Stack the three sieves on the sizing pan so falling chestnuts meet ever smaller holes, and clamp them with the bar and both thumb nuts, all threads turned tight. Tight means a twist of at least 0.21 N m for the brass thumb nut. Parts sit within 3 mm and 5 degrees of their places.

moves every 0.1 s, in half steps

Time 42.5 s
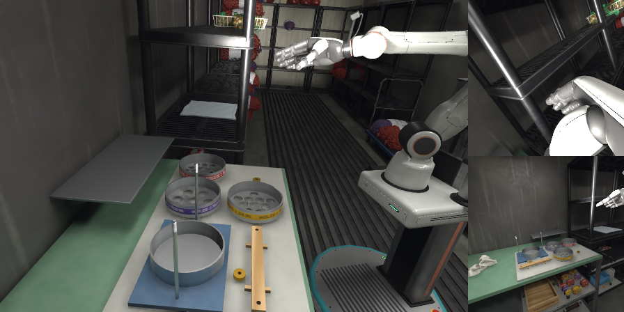C525 R556530521413543476469490595136t521485675i530648677m506649678r482650673l460647646e723514480

hold
R500494500
R500482500e500482500
R500466500e500464500
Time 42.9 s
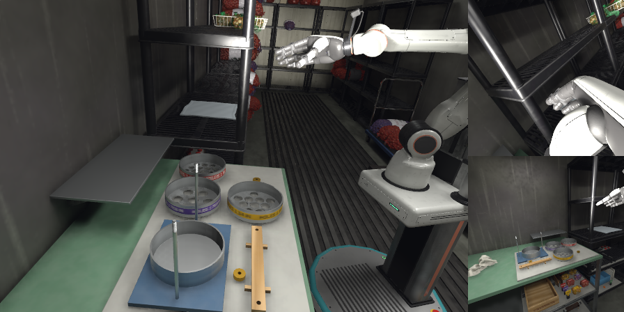C525 R556527521413543476469490595136t521485675i530648677m506649678r482650673l460647646e724513480

R499452502e500456500
R500450503e500460500
R500454500e500460500
R500458500e500460500
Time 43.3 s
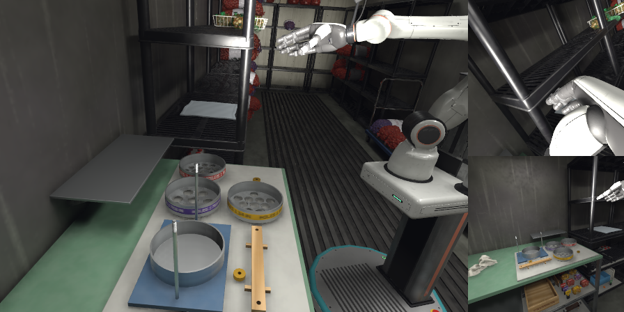C525 R556517521413543476469490595136t521485675i530648677m506649678r482650673l460647646e723503480

R500460500e500458500
R500464500e500458500
R500474500e500460500
R499488502
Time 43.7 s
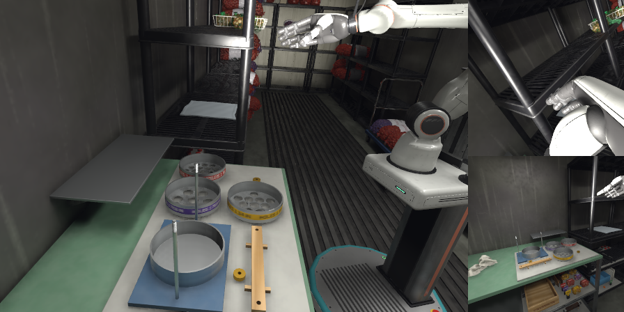C525 R556510521413543476469490595136t521485675i530648677m506649678r482650673l460647646e724494480

hold
hold
R500498500
hold
B500501500
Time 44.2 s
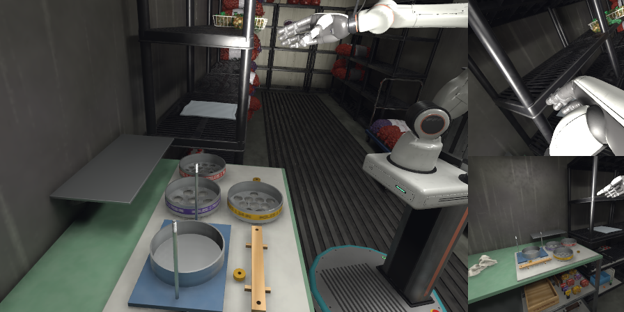C525 R556510521413543476469490595136t521485675i530648677m506649678r482650673l460647646e723494480

B503509500
B507522500
B511535500
B514546500
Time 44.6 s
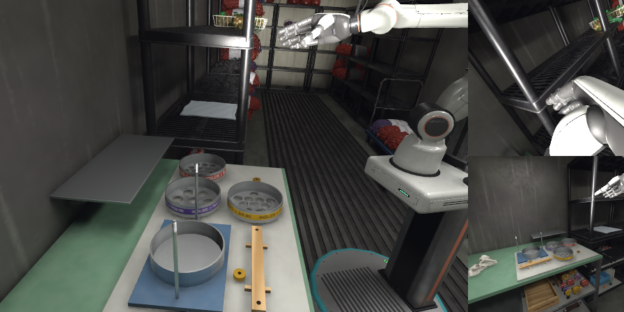C525 R556510513413543476469490594136t521485675i530649677m506649678r482650673l460647646e723494471

B516553500
B516555500
B516553499
B514546499
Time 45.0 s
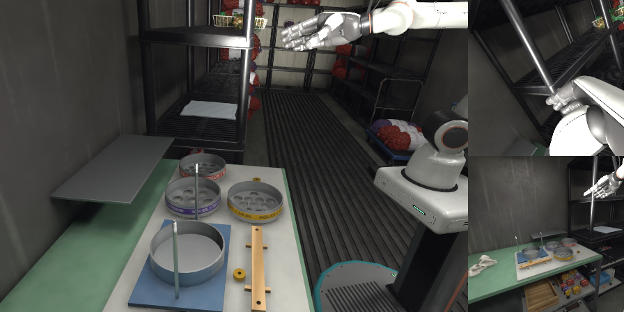C525 R554510488413543476469490595136t521484675i530648677m506649678r482650673l460647646e721494447

B511536500
B506523500
B504510500
B508507500
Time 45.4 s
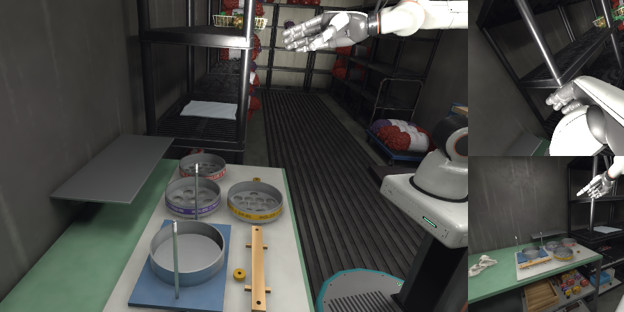C525 R554510476413543477469490595136t521484675i530648677m506649678r482650673l460647646e720494435

B519515500
B530525500
B539532500
B542535500
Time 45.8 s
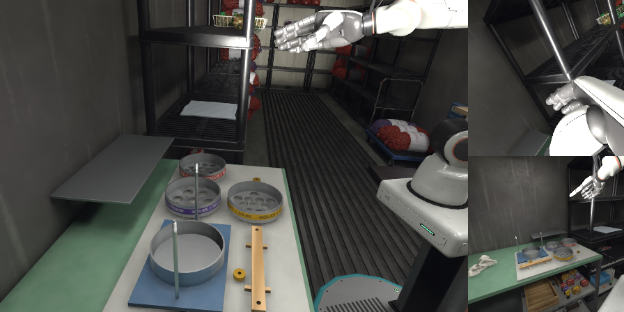C525 R544510465413543476469490595136t521484675i530649677m506649678r482650673l460647646e711494423

B539533501
B534529501
B524520500
B513510500
